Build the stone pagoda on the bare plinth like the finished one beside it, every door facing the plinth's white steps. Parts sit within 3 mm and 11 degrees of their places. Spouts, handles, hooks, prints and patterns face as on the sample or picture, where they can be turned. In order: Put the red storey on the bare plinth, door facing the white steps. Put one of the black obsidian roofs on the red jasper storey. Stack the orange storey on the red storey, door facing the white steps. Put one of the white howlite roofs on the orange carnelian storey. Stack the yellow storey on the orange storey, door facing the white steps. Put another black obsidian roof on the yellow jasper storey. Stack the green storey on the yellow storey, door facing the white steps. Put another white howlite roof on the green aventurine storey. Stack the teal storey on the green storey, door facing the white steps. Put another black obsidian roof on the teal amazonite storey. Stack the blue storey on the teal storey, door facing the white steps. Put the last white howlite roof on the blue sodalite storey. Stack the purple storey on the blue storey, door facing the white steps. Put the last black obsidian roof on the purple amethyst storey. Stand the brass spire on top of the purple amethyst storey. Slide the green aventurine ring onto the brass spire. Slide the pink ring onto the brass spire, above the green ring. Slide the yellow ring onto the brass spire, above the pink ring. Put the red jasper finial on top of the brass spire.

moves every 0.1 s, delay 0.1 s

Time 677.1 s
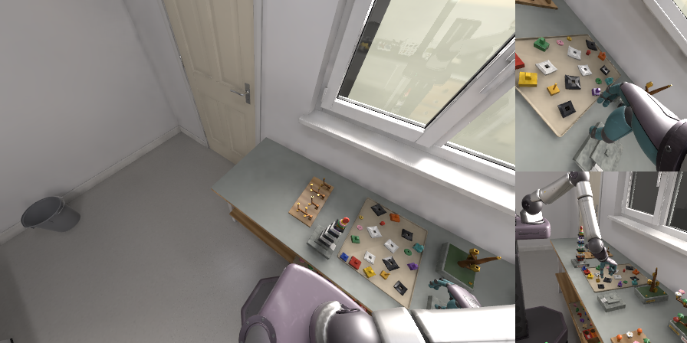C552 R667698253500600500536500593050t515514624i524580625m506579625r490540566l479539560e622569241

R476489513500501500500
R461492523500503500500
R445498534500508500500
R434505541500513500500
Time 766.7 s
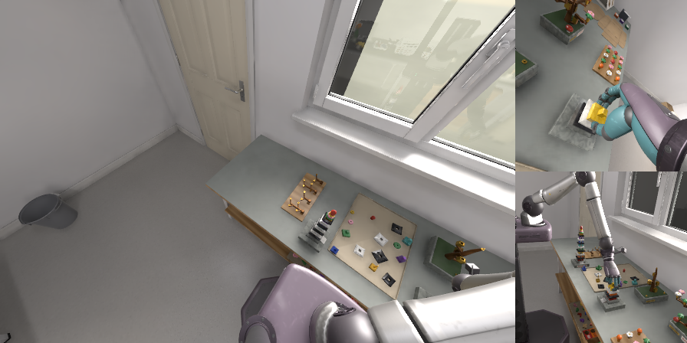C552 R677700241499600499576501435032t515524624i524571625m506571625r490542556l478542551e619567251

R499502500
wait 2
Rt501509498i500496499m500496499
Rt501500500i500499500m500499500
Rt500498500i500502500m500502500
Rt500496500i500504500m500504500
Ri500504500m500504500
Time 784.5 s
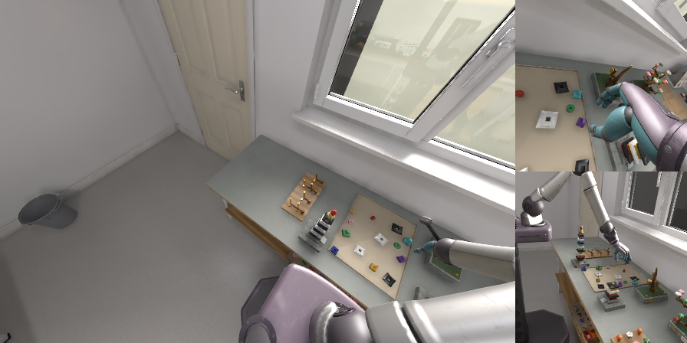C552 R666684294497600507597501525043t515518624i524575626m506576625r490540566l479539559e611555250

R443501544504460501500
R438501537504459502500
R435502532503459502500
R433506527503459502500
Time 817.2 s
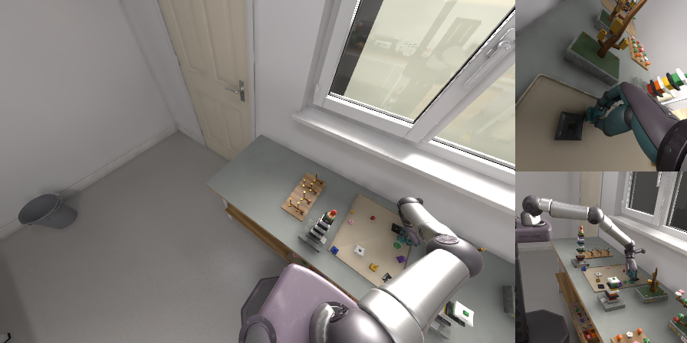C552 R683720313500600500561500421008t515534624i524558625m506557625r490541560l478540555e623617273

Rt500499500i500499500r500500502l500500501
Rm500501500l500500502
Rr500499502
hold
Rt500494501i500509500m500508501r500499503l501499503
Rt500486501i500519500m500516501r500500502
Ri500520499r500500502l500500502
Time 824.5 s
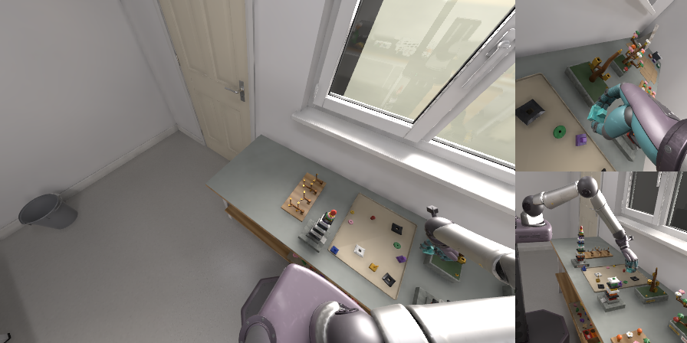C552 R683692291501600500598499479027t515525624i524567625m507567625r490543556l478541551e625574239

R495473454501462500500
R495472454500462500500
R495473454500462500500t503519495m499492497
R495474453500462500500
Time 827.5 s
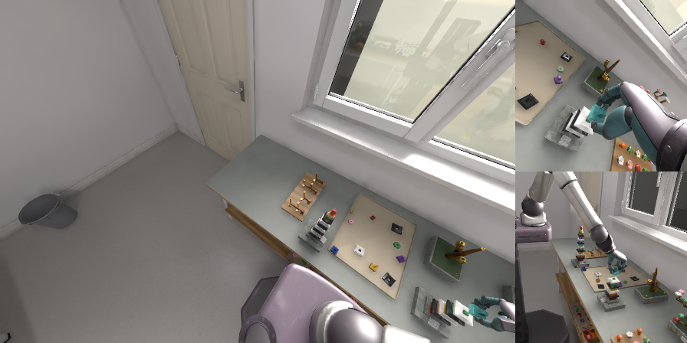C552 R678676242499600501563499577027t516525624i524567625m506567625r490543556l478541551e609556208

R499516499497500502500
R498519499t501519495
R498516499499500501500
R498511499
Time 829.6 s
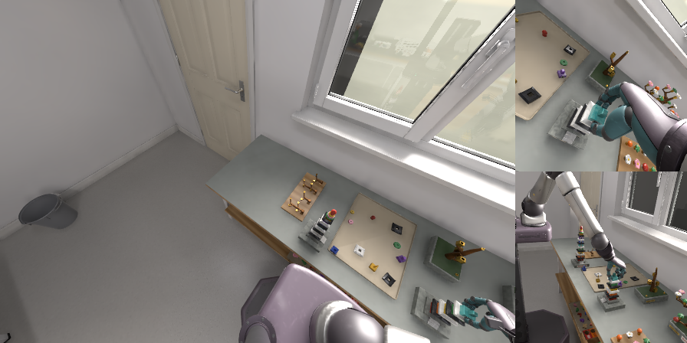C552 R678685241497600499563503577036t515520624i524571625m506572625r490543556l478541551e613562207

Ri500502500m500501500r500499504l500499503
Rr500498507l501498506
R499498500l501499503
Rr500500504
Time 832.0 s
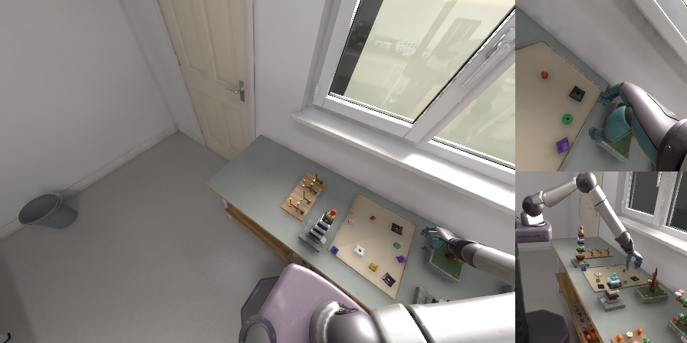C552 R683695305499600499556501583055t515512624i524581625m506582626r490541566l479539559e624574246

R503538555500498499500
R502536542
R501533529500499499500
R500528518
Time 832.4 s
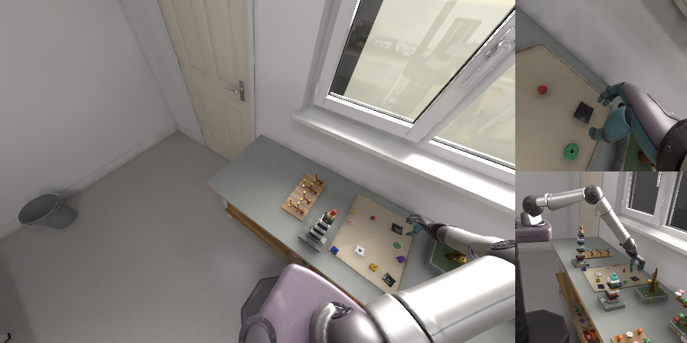C552 R684708322499600499554501584055t515512624i524581625m506582626r490541566l479539559e625588262

R500521509
R500513504
hold
hold
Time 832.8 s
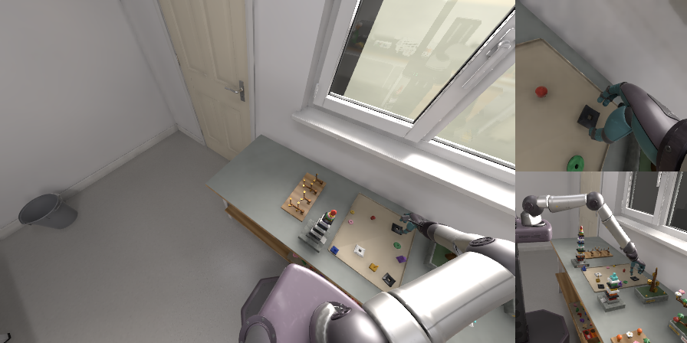C552 R685715326499600499554501584055t515512624i524581625m506582626r490541566l479539559e626597265

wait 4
R500499498
hold
hold
hold
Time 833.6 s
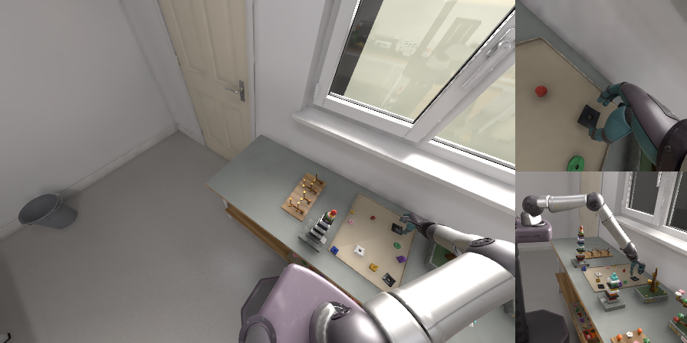C552 R685715326500600500554501584055t515512624i524581625m506582626r490541566l479539559e626597265

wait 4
R499505500
R499511501
R499520502
R498524502
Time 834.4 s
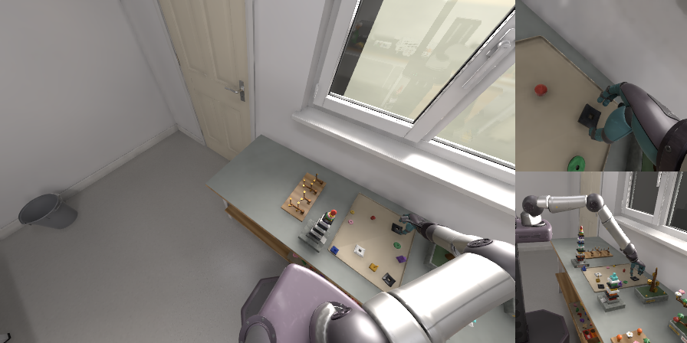C552 R685717326500600500554501584055t515512624i524581625m506582626r490541566l479539559e626599265

R498522501
R499515500
R500508499
hold
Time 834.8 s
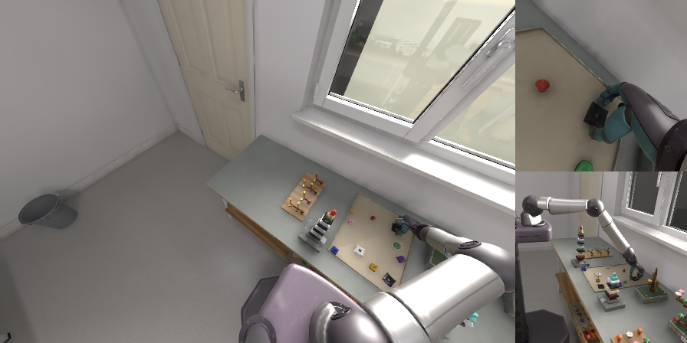C552 R685724326499600500554501584055t515512624i524581625m506582626r490541566l479539559e627606266

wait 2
R499500499
Rt500506500i500495500m500495500
hold
R499501499i500495500
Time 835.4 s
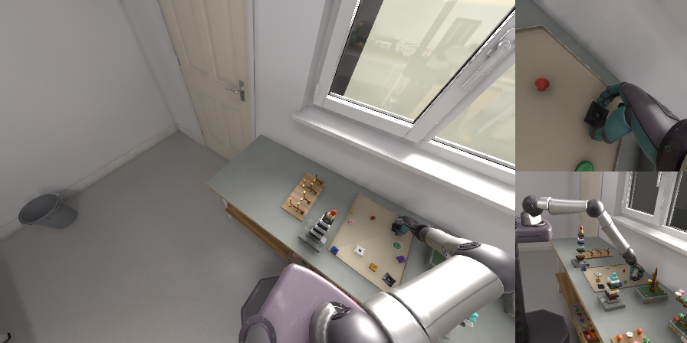C552 R685724327500600500554500584054t515513624i524581625m506582625r490541566l479539559e627606265

Rt500499500i500495500m500495500
Ri500495500m500495500
Ri500500499m500495500
Ri500502500m500494500
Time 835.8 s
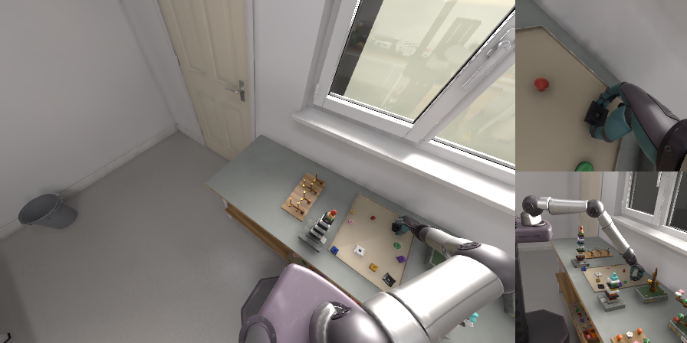C552 R685724327500600500554500584047t514514625i524574626m507578626r490541566l479539559e627606265

R498501499500500500500i500502500
Rm500494500
Rm500494499
Rm500493499
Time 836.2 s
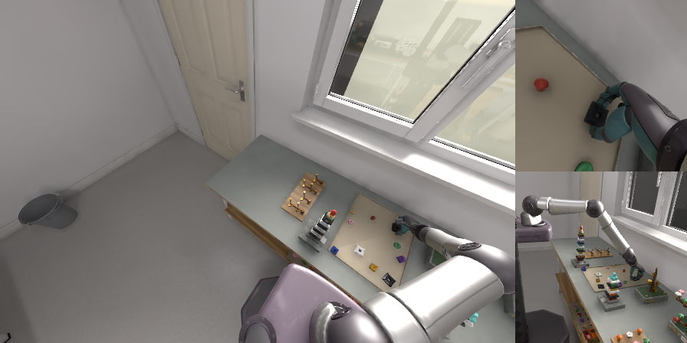C552 R685724327500600500554500584047t514514625i524576625m507575626r490541566l479539559e627606265

Rt501501500m500498499
Rt501506499i500497499m499497499r500500499
Rt501512498i499495499m499495498r500500497l500500498
Rt501514498i499493499m499493498
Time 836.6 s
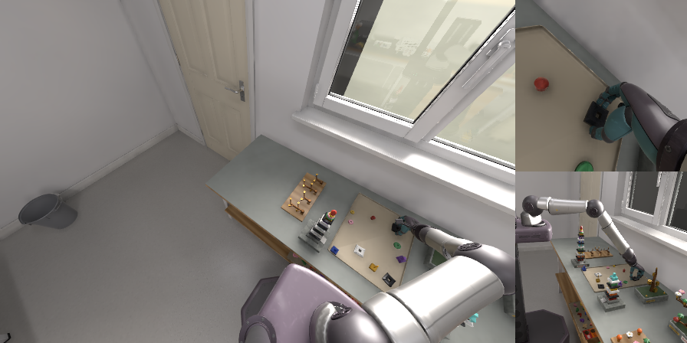C552 R685724327500600500554500584044t515515624i524575625m506574625r490541566l479539559e627606265

Rr500500497l501500497
R499500499m500492498r500500497
Rl501501498
Rt500513498r500500497l500500498
hold
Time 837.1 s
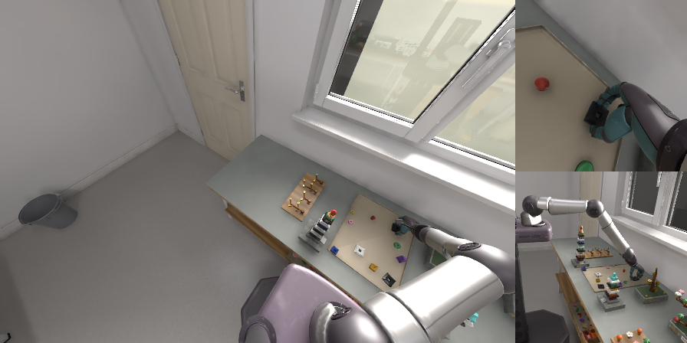C552 R685724326500600500554500584042t515517624i523574625m506574625r490540561l479540555e627606265

R499499499r500501497l500500498
R499495499
R499490500
R499479500r500501497l500501498e496481505
R499471500
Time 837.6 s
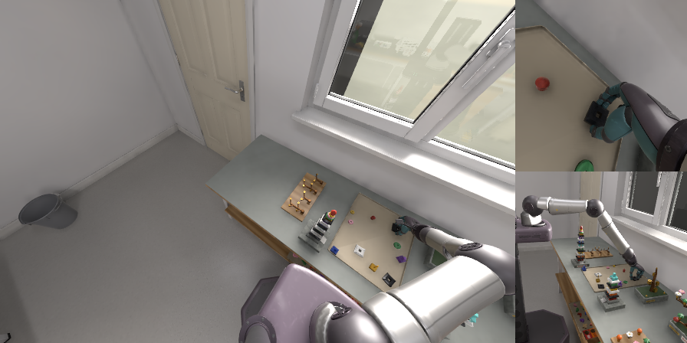C552 R685724326500600500554500584042t515517624i523574625m506574625r490541559l479540553e627605265

R499470500
R499476499
R499485499
hold
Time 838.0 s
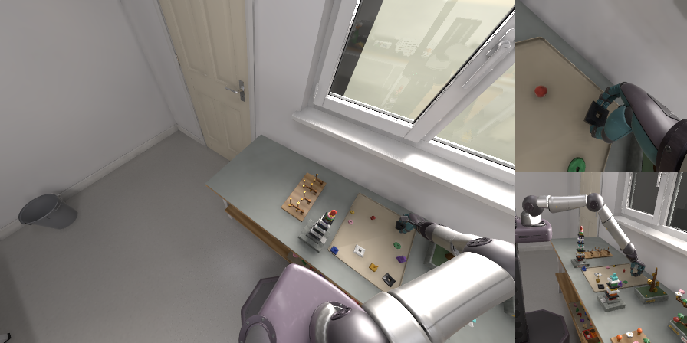C552 R685715326500600500554500584042t515517624i523574625m506574625r490542556l478541551e626597266

hold
R499499500
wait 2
R499494498
R499487495
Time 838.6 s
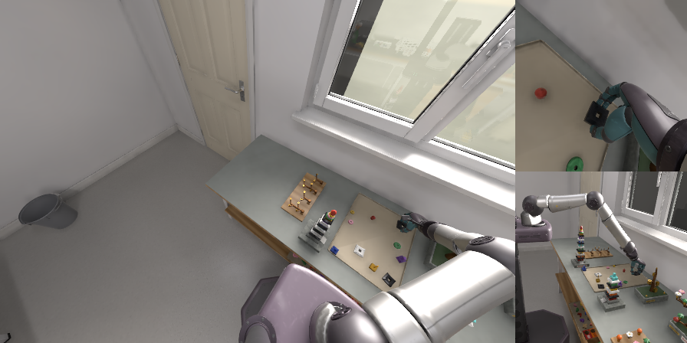C552 R685714326500600500554500584042t515517624i523574625m506574625r490542556l478541551e625596266

R498476485
R497466474t499513498i500494499r500501499l500501500
R497458458500501500500
R496454446
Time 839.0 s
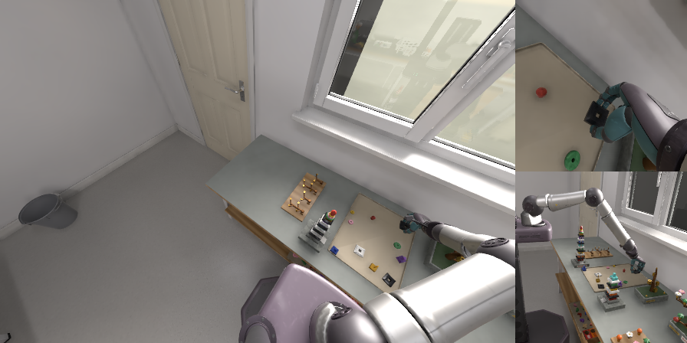C552 R684706321500600500554500584042t514517624i524574625m506574625r490542556l478542551e625586259

R495454437500503501500
R494455432500503501500
R493456430500503501500
R493457429500503501500e481457454
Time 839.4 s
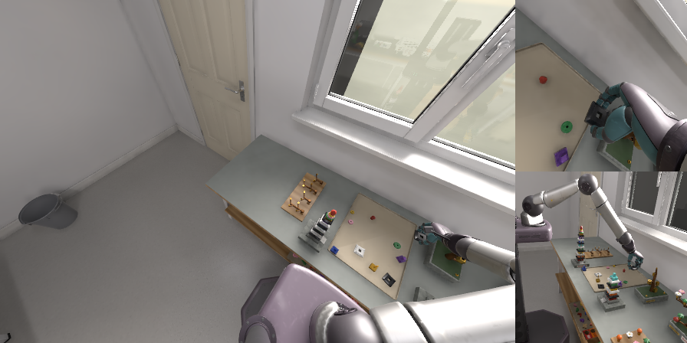C552 R683693305500600500556500583042t513517624i524574625m506574625r490543556l478542551e624574247

R493457429500503501500e477459458
R494458429500504501500e474461463
R494459428500504501500e473464465
R494461428500504501500e472467468
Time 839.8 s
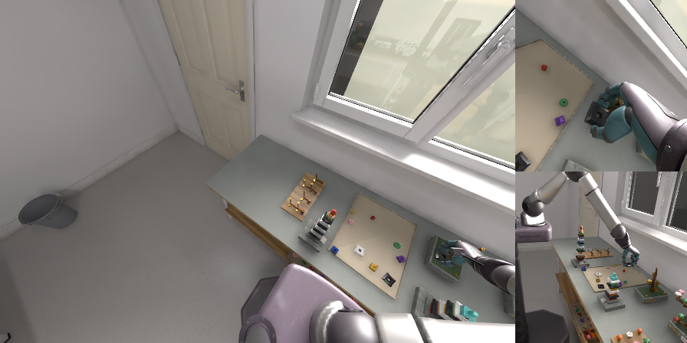C552 R681678279499600500560500580042t513517624i524574625m506574625r490543556l478542551e615558228

R493466431500503501500t502513499m500493499e473473471
R494472435500502501500e476479474
R494481442500502501500e482486477
R495490448e488493479
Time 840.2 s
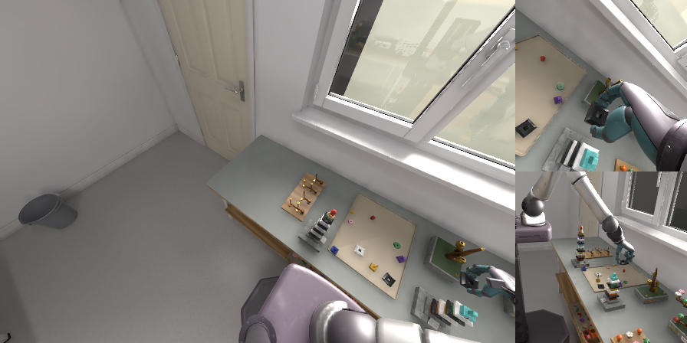C552 R680668260499600501562500578042t514516624i524574625m507574626r490543556l478542551e608551221

R495499458
R497506468
R497509480
R498508489
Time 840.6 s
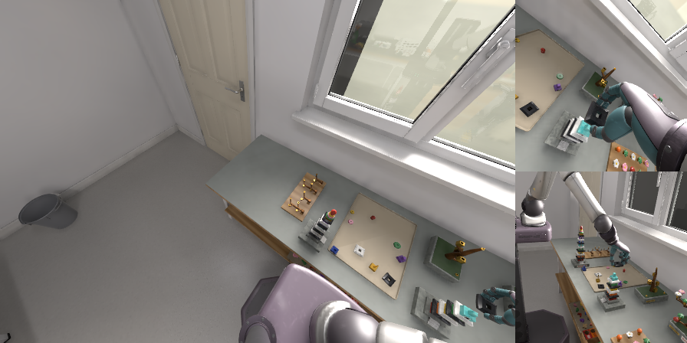C552 R678667244498600501563501578042t514516625i524574625m507574626r490543556l478542551e606550214

R499505495
R499502498
hold
hold
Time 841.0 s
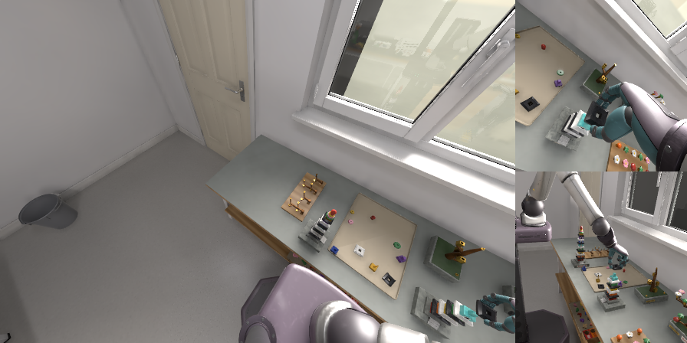C552 R678669242498600501563501578042t514516625i524574625m507574626r490543556l478542551e606551213

hold
hold
hold
R498499500
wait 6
R499504499
R499509498
R499515498
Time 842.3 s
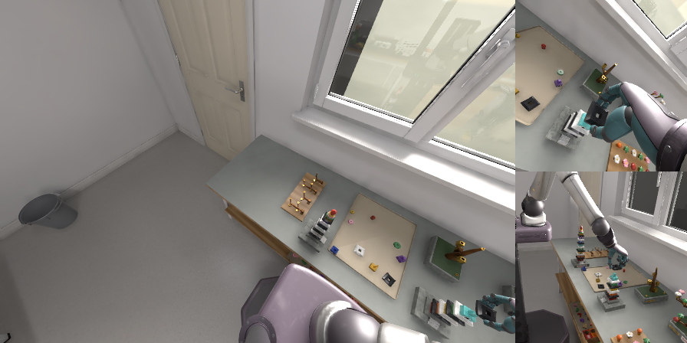C552 R678669242498600500563501578042t514516625i524574625m507574626r490543556l478542551e606551212

R498518498
R498517499
R498513499
R499509500
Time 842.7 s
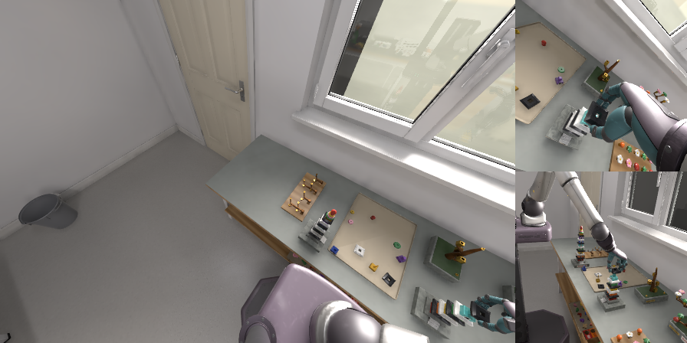C552 R678675242498600500563501578042t514516625i524574625m507574626r490543556l478542551e609556210

R499506500
hold
hold
hold
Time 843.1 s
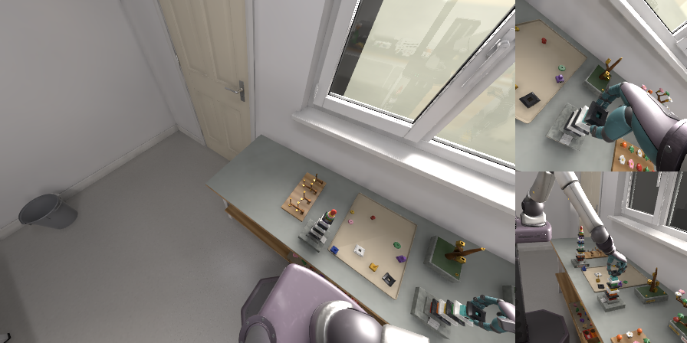C552 R678677242498600501563501578042t514516625i524574625m507574626r490543556l478542551e610557209

hold
R499504500
R499509500
R499511500
R499509500
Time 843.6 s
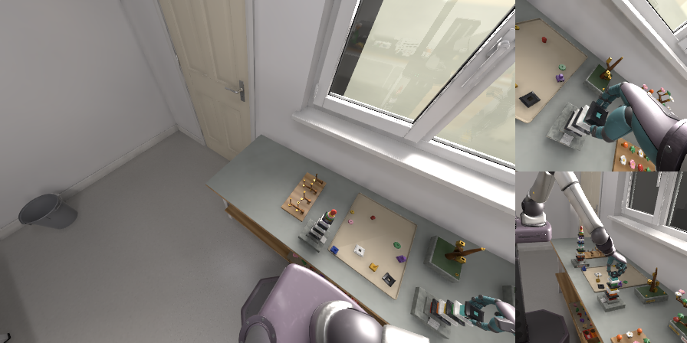C552 R678679242498600500563501578042t514516625i524574625m507574626r490543556l478542551e611558208

hold
hold
R498501500
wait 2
Rt501507499i499497499m500496499
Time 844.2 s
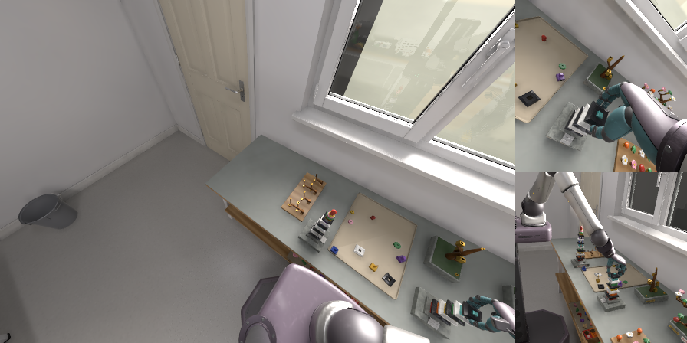C552 R678681242498600501563501578043t514516624i524574625m507574625r490543556l478542551e612559207

Rt500499500i500500501m500499500
Rt500498500i500502500m500502500
Rt500496500i500504500m500505500
Rt500495500i500507500m500508500r500499502l500499501
Rt501497500i500505500r500498506l501498505
Rt501499500i500503500m500503500r500499504l500499503
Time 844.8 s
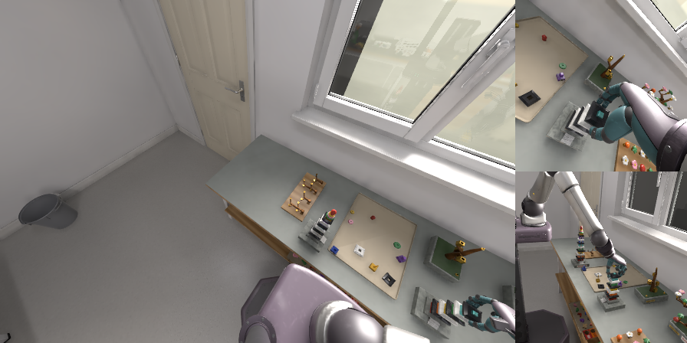C552 R678681242498600501563501578051t514512625i524578625m507578626r490543556l478542551e612559207

Rt501501500i500501500r500497504l501499505
R499498500r500499505l501499504
Rt500501500l501499504
hold
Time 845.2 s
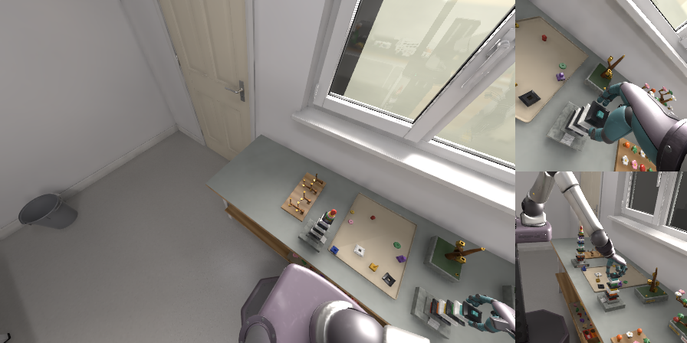C552 R678681242498600501563501578055t515512624i524581625m507582626r490539562l479540557e612559207

Rr500500502l500500501
R499495500r500500501
R499490500
R498481500t500505500i500495500m500495500
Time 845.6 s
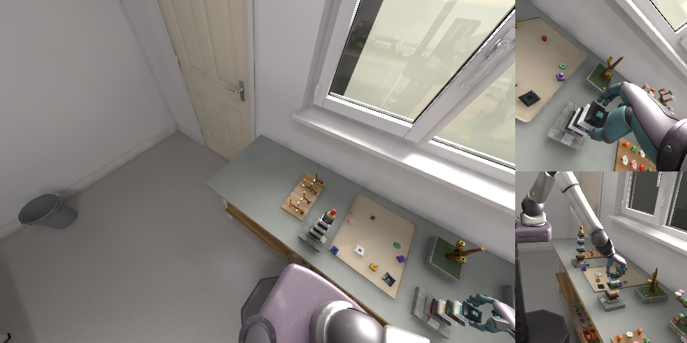C552 R678680242498600501563501578054t515512624i524581625m507582626r490540566l479539559e611559208

R497473501500499500500
R490471506500498500500t500505500i500495500m500494500
R479475514500495500500t500504500i500496500m500495500
R463485525500490500500t499500500i499500500m500499500
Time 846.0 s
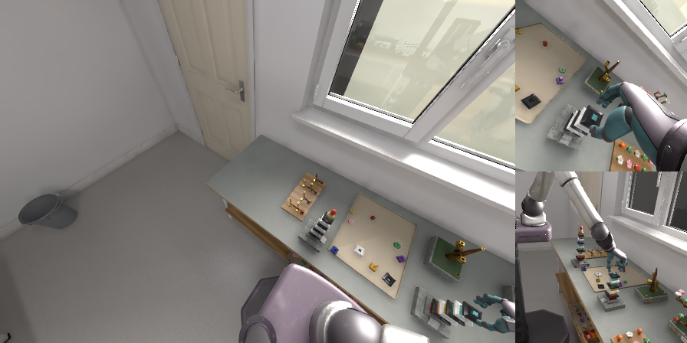C552 R677673242498600501562501578044t515517625i524576625m507576626r490540566l479539559e608554210

R448494535500481499500t500504499i500498500m500498499e486484504
R436503543500474499500t500502500m500499500e490489503
R430509547500468500500t500504500i500497500m500497500e495494503
R427512550500465500500t500508499i500496499m500495499r500501498l500500498e500499504
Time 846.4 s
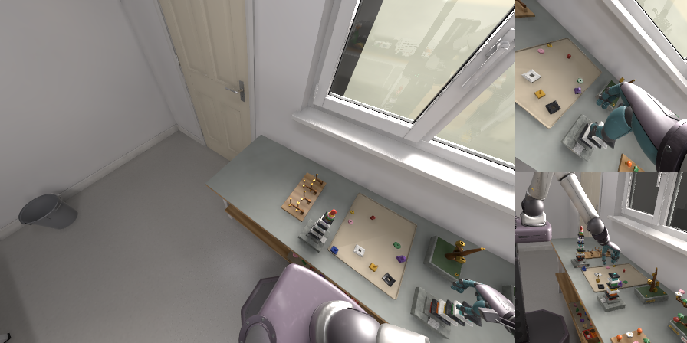C552 R661671254499600500545501589039t515520624i524574625m507573625r490540566l479539559e603549211

R426514550500464500500t500501500i500499500m499500500r500500501l500500501e505502507
R426515550500463500500t500498500i500501500m500502500r500500501l500500501e509504512
R426515550500463500500e513507518
R427515550501463500500e515509523
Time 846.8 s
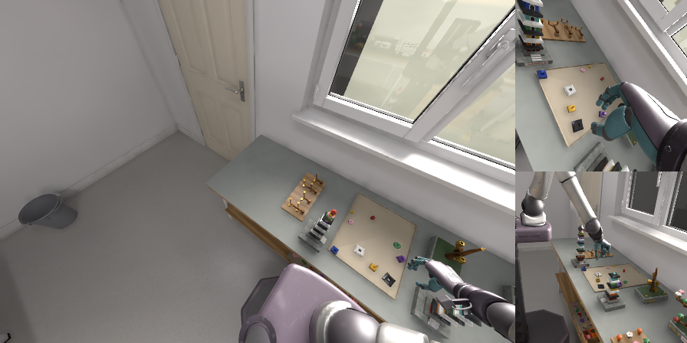C552 R635677272499600499501501600037t515521624i524573625m506573625r490540566l478539560e605549214

R427516550501464500500
R428520549501464500500
R430527547500464500500
R435537543500465500500
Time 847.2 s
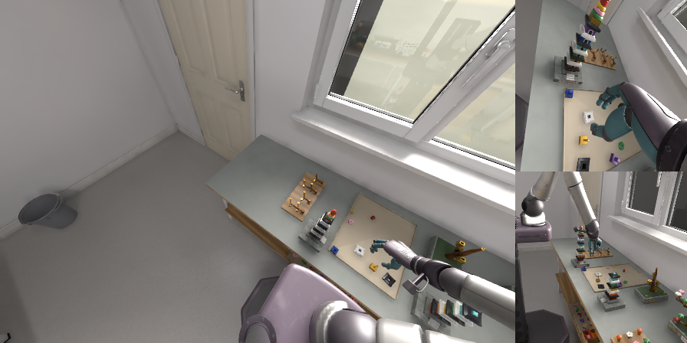C552 R612683288500600499461500592038t515520624i524573625m507573625r490540566l478539560e612554225

R444548537500467500500
R456555529501473500500
R469557520501480500500
R480553511501488500500e524552529
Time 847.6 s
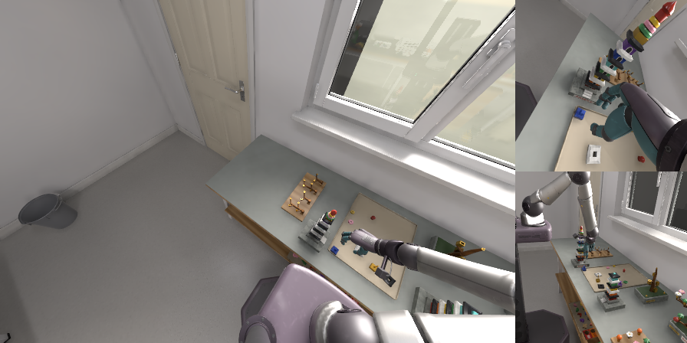C552 R596699299500600500433500575038t515520624i524573625m507573625r490540566l478539560e623570240

R489546505e518545519
R495536502e513536511
R498525501e509526504
R499515500e506516500
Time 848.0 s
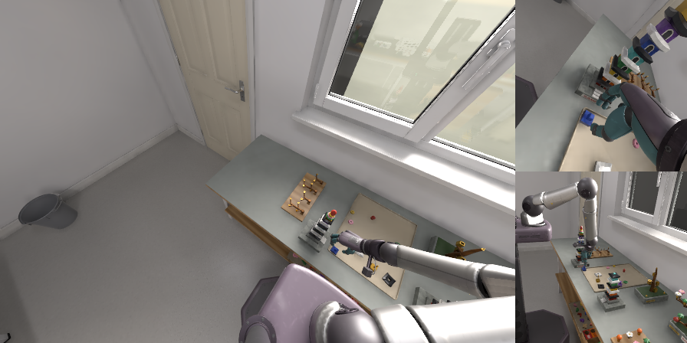C552 R594713300500600500430500571038t515520624i524573625m507573625r490540566l478539560e628583245

hold
hold
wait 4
R500500499
hold
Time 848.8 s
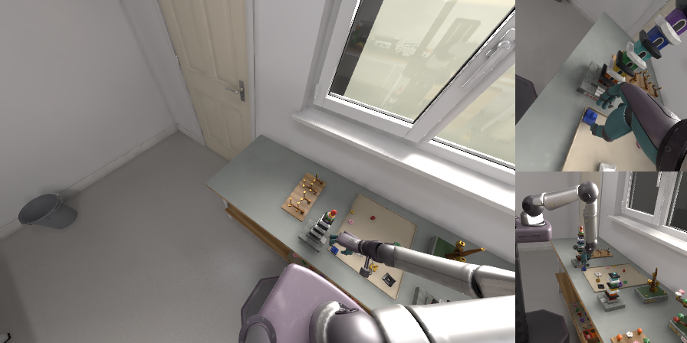C552 R594715301500600500430500571038t515520624i524573625m507573625r490540566l478539560e629585245

hold
hold
R499499499
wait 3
R500495497
R500491495
R501487488500504500500
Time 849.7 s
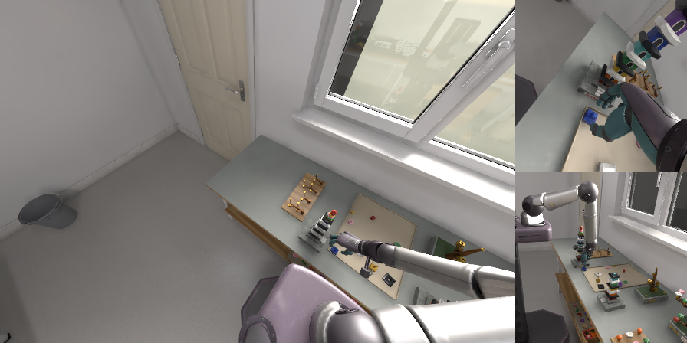C552 R594714300500600500430500571038t515520624i524573625m507573625r490540566l478539560e629585245

R502485482500508500500
R503486476500510500500
R503488475500508500500
R502491478500505500500
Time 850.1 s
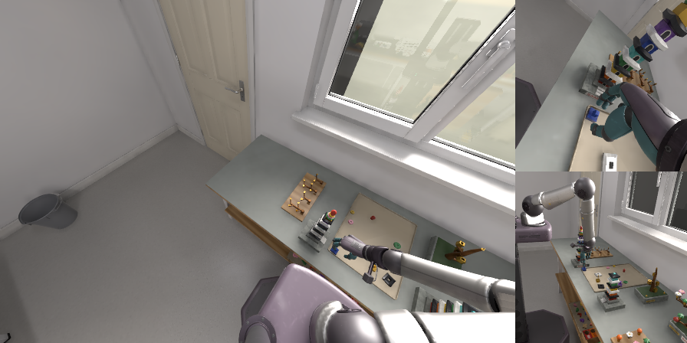C552 R594710295500600500435500576038t515520624i524573625m507573625r490540566l478539560e628581238

R501494483
R501497490
hold
hold
